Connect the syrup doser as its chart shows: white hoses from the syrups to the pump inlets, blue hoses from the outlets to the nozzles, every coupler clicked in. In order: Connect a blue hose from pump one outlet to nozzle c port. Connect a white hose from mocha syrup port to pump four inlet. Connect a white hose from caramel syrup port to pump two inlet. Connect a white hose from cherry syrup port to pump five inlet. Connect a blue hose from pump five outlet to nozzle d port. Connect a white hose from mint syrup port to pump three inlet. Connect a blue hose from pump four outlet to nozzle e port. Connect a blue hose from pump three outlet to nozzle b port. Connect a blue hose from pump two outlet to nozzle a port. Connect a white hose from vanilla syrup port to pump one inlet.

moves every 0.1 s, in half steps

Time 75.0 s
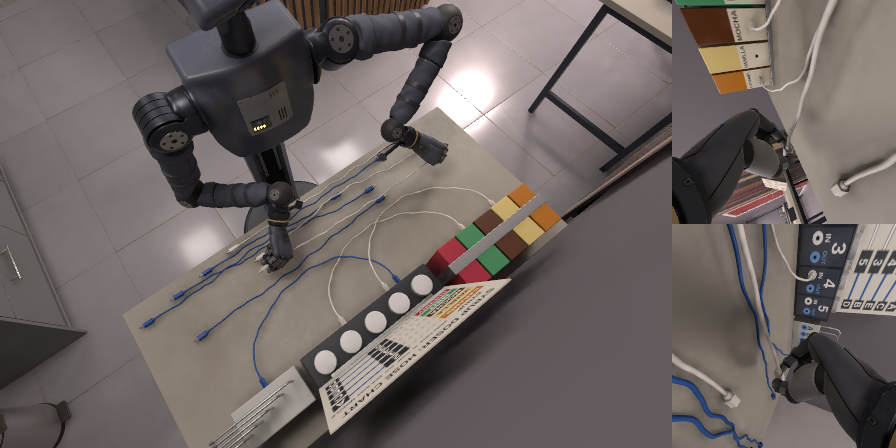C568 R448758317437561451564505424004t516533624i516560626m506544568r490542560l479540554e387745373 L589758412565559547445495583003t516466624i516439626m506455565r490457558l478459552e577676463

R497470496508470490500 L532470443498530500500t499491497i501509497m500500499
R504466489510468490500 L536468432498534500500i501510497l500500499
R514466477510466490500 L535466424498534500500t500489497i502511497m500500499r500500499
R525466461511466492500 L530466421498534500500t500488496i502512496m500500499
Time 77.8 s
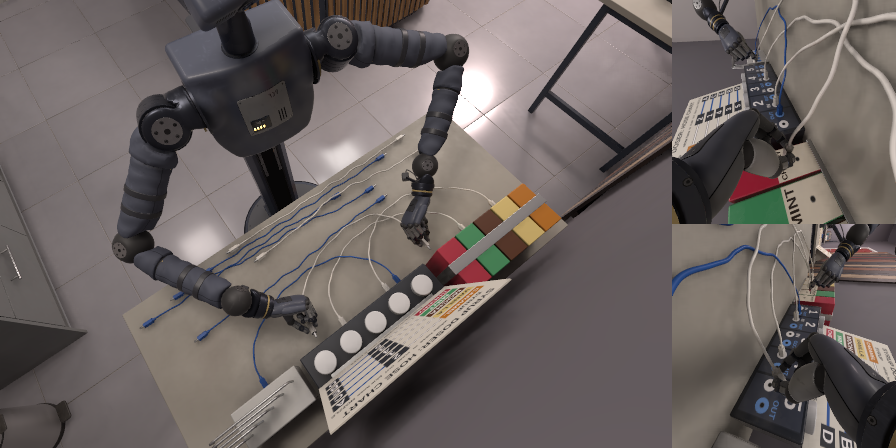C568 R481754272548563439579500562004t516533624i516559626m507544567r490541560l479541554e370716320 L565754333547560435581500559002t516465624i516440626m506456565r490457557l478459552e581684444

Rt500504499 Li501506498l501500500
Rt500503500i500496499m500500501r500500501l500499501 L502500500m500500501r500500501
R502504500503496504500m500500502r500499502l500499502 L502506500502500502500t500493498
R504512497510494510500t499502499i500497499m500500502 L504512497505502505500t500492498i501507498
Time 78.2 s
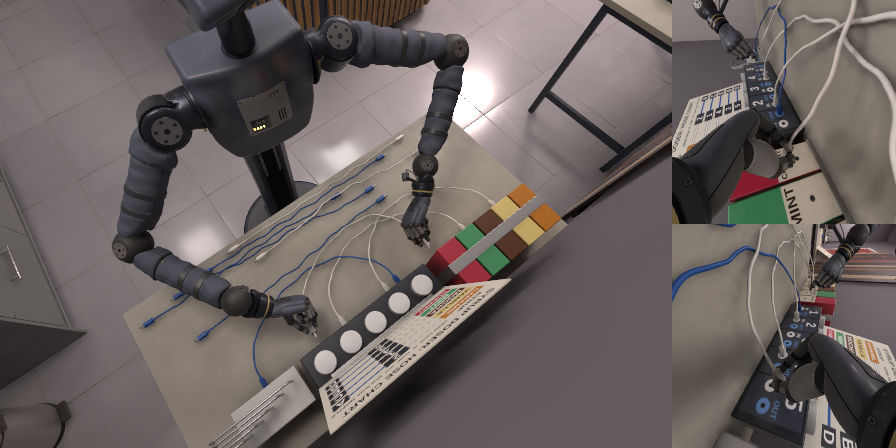C568 R481754272548564440578500562004t516533625i516559626m507544569r490541561l478540555e370716320 L565755333547561436581500559003t516466624i516440625m506456565r490458558l479459552e581683443

R505518493515492514500m500500502r500500502l501500502 L505516493507502507500i501508498m500499500r499500499
R506520489517492513500m500500502 L504518491507500505500t501491497m500499499
R510520486514494512500r500500502 L506516487507500503500l500500499
R511518484510496508500t501506499i501495499r500500501 L510514486505500503500t500492498i501507498
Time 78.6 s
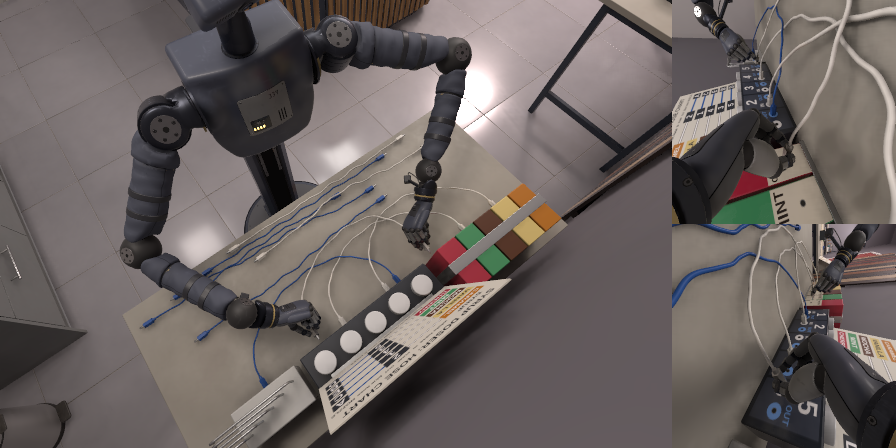C568 R482759271545574450575500566005t516532624i516559626m507544571r491541563l479540557e377716316 L566759331544566439581500558003t516465624i516439626m507455564r490458557l478459552e582682439

R510512486505498505500m500500499r499500499l500500499 L510508488
R508504490m500500498r499500498 L508504490500500502500
R508498490t500505499r500500498l500500498 L508500490t500494498l500500501
R508498488t499504499 L510500488i501506498
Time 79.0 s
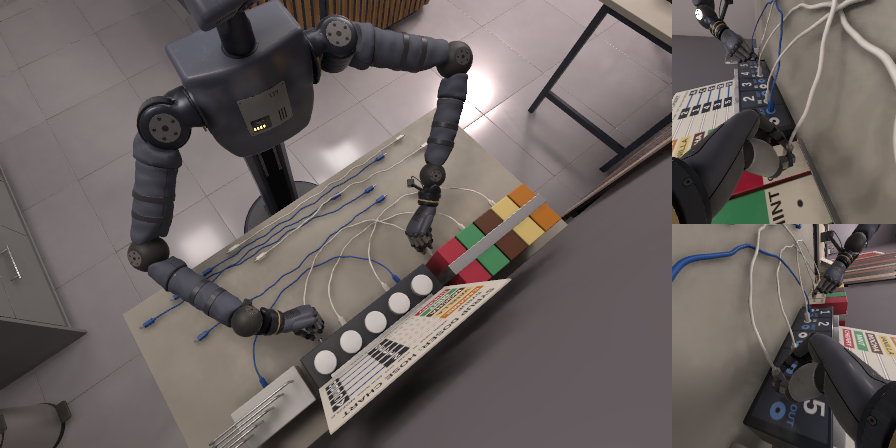C568 R484761268543576452574500567004t516533625i516559626m507544570r490541562l479540556e381716314 L568760329543567439581501558003t516465624i516439626m507455564r490458557l478459552e582683436

R506500491t499503499i500496499 L506500491m500501501r500500501
Ri500497499l500500501
Rt499502499m500500501r500500501 Lt500491498i501508498
Lt500489497i502511497m500500499r500500499
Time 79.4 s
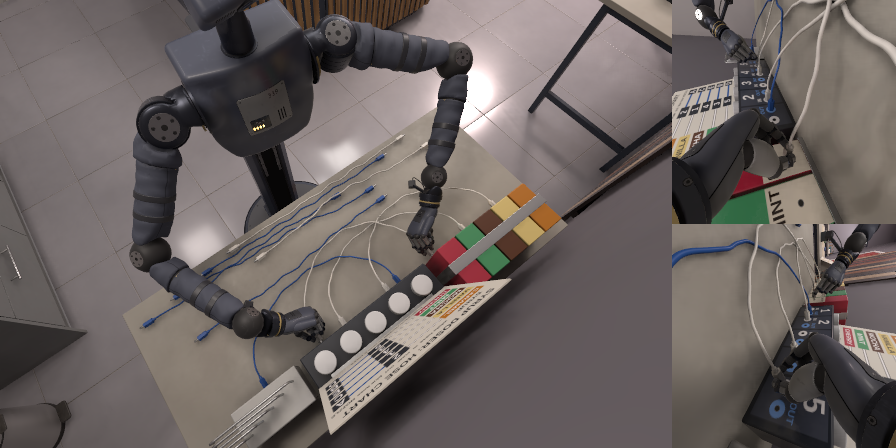C568 R485761267543576452574500567004t516533624i516559626m507544570r490541562l478540556e382716314 L569760328543567439581501558002t516465624i516439625m507456565r490458558l478459552e582683435

Rt499503499m500500502r500500502l501500501 Li501510497m500499499l501500499
R503496495t500512497i502490497 L503500495t500483494i502518494
R503490493t501524491i504478491m500500499r500500499l500500499 Lt502474488i505526488
R504492489t503535483i507467482m500500497r500500497l500500498 L507500493t502468484i506531484
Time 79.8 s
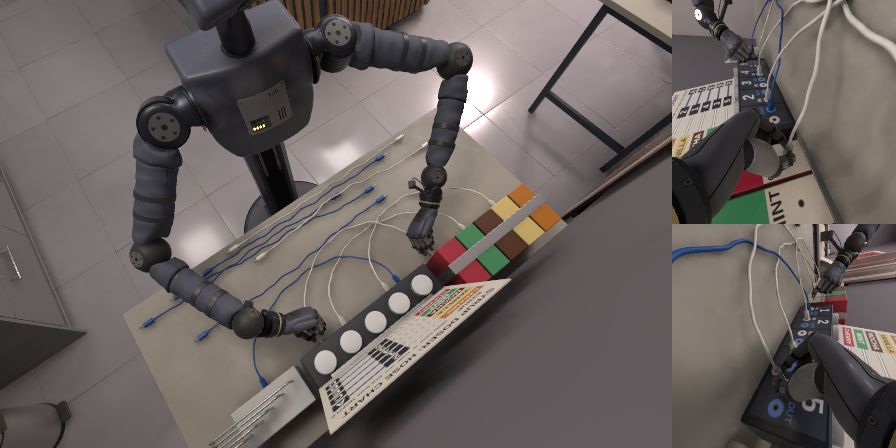C568 R485760267543576452574500567002t517535624i516559626m507544571r490541563l479540557e382716314 L569760328543567439581501558001t517464624i515440625m507455564r490458557l479459552e582683435

R507498484t503536482i507464479l500500498 L512502490t503466482i507534482m500500499r500499499
R510500480i508464479m500500497r500500497l501501498 L518502486t503466482i507535481
R510500478500500500500m500500497l501501498 L519502484l500499499
R512502475i507464480m500500497r500501497l500501498 L521502482
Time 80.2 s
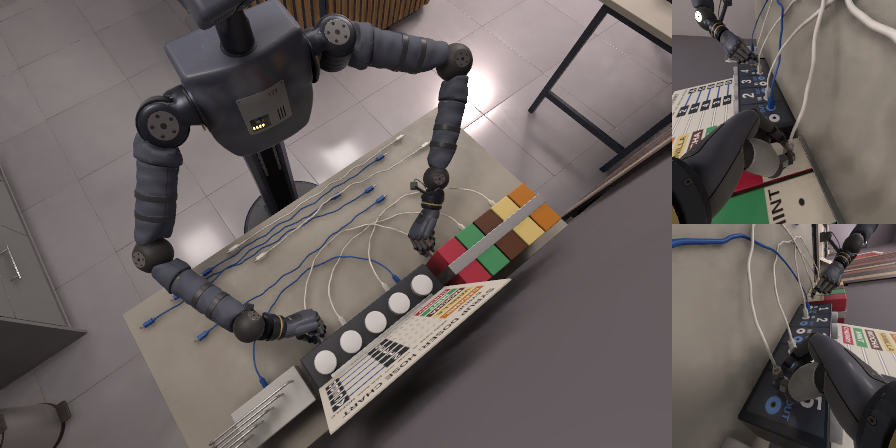C568 R486759265543577453574500568001t518535624i516558626m507544567r490541559l479541554e385716313 L570760326542567439582501558000t518463624i516440625m507455563r490457556l478458551e582683433

R513502473m500500497l500500498 L523502479
R514502475 L521504482
Rm500501498r499501498l500501499
R508504480i507463479
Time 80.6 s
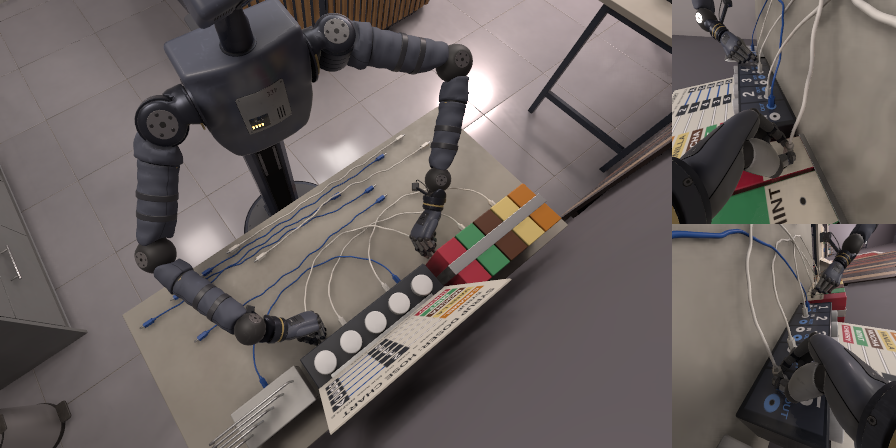C568 R487759264543577453574500568001t518536624i516558626m507545564r490542556l478541551e387716312 L570760325542567439582501557000t518463624i516440625m507455563r490457556l478458551e582683432

hold
Rt501531486i506466482 Lt500470485i505532483
R506502489t500515495i502484494 L512502490t500485495i502516495
R502500498500500500500t500499500i500501500 L504500497500500500500t500501500i499500500
R500502500500498500500t500499500i500502500 L502500500t500502500i499498500
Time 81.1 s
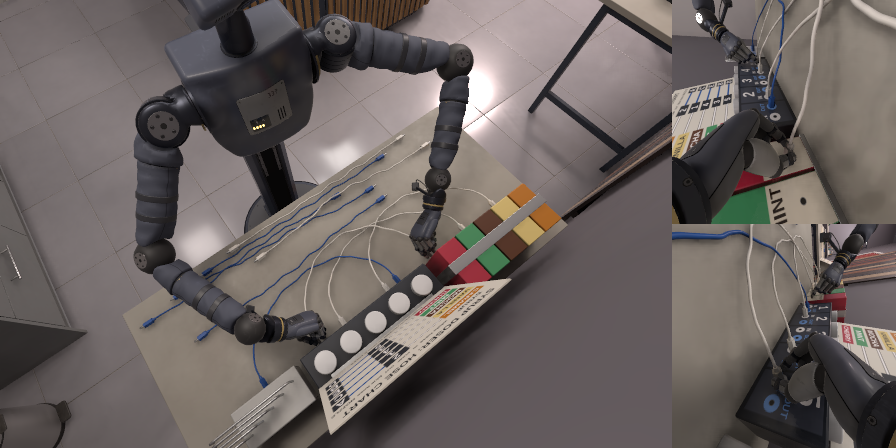C568 R487759264543577453573500568004t518534624i516560626m507545563r490542556l478542551e386715312 L570760326542567439582501557003t518465624i516438626m507455563r490457556l478458551e582682433

Rt500498500i500503500 Lt500502500i500497500
R498498502t500497500i500503500 L498498502t500503500i500497500
R495494507t498493500i499507500m500500502r500498502l500499501 L495494507t499507500i500495500m500500502r500501502l500501501
R490480510500502500500i499505499m500499506r500498506l501498505 L490482512t498506500i499497499m500500504r500500504l501502505
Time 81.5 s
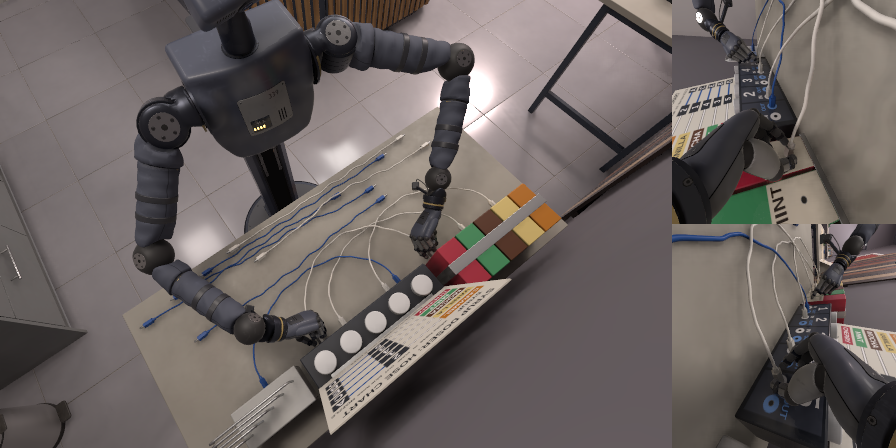C568 R486758265544577453573500568012t517529624i516566626m507545565r490541557l478541552e385715312 L570759326542567439582501557010t518470624i516434626m507455564r490458557l478459552e582682433

R484464513500504500500t498497500m500499504l500499503 L487466517498496498500t497504500m500500506r500501504l500502504
R484464513501512504500t498500500m499499506l500499502 L485466517493488493500m500500506r500503504l501502504
R488474510503522507500m499499505r500500502l501498503 L485478515487478486500i500501500m499499504r500503504l501502503
R487478508505528507500i500499500m500500505r500500502 L486484513485472483500m499500502l501501503
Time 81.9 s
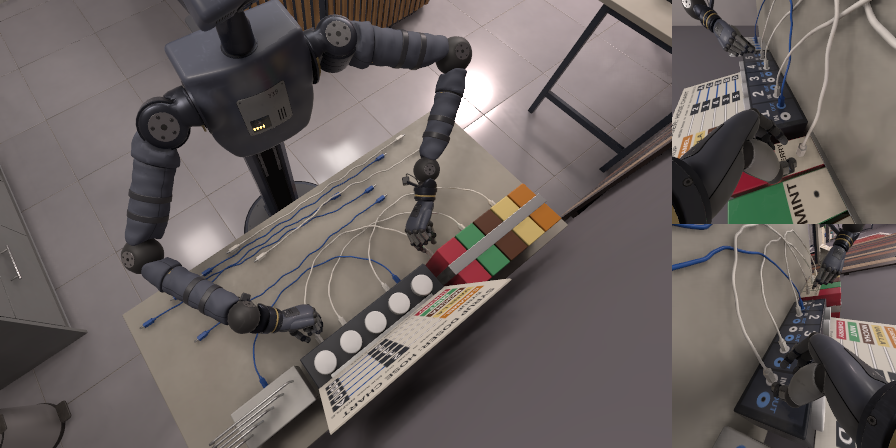C568 R483752267535579450581502559013t515527624i515567625m506543572r490540563l479539557e379713312 L567752330554560440575500567013t515472624i515433625m506455571r490461563l479462557e582682439

R485476507505530507500r500500502 L486482513485470483500m500500502r500500502
R479476508503530507500r500500502l500500501 L485478515486470480500r500500502
R473476509503532507500r500500502 L479478518486470480500m500500502l500500501e495522493
R467476508505532505500r500500502l500501501 L478478522488470480500r500499502e493526485
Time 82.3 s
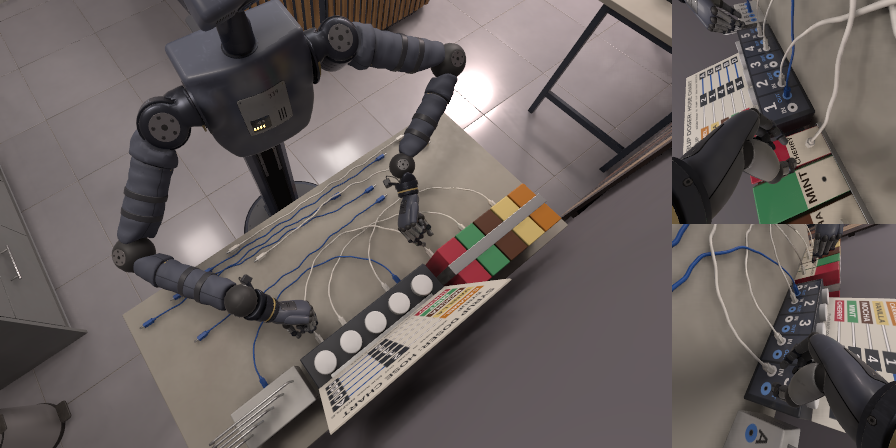C568 R477747269519582446592505539013t515527624i515566625m507544574r490540565l479538558e375710313 L564747334573545449558499582013t515472624i515434625m506456573r490461565l479462559e580688441

R461476507505534505500 L476480525490468479500m500501501r500499501l500499501e490536479
R454478506503534504500l500501501 L475482527492466481500m500501501e489540472
R450482505501536504500 L473484529495466483500
R442484505501536504500 L471486532497464484500
